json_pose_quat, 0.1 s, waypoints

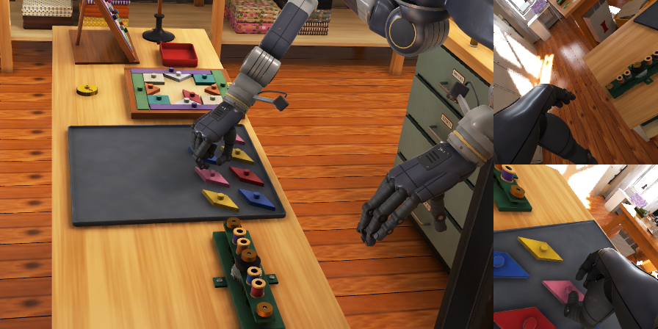R 490 -203 33, 5 3 -100, 87 49 6, 10, tips 17 29 106, 17 65 108, 6 44 74, -10 40 66, -21 39 60. L 335 347 251, 0 0 -100, -100 0 0, 96, tips 15 12 123, 21 -106 124, 4 -106 125, -13 -107 122, -28 -104 102. Base. Camera 812 1149 827, -25 -84 -49, -97 23 10
{"right": {"position": [0.490, -0.203, 0.033], "rotation": [0.015, 0.506, 0.862, 0.028], "gripper": 0.010, "thumb": [0.017, 0.029, 0.106], "index": [0.017, 0.065, 0.108], "middle": [0.006, 0.044, 0.074], "ring": [-0.010, 0.040, 0.066], "little": [-0.021, 0.039, 0.060]}, "left": {"position": [0.335, 0.347, 0.251], "rotation": [0.002, 0.707, -0.707, 0.000], "gripper": 0.096, "thumb": [0.015, 0.012, 0.123], "index": [0.021, -0.106, 0.124], "middle": [0.004, -0.106, 0.125], "ring": [-0.013, -0.107, 0.122], "little": [-0.028, -0.104, 0.102]}, "base": [0.000, 0.000, 0.000]}

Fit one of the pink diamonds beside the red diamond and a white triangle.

{"right": {"position": [0.490, -0.204, 0.032], "rotation": [0.015, 0.508, 0.861, 0.025], "index": [0.018, 0.065, 0.109], "ring": [-0.010, 0.041, 0.066], "little": [-0.022, 0.040, 0.058]}, "left": {"rotation": [0.001, 0.707, -0.707, 0.000]}}
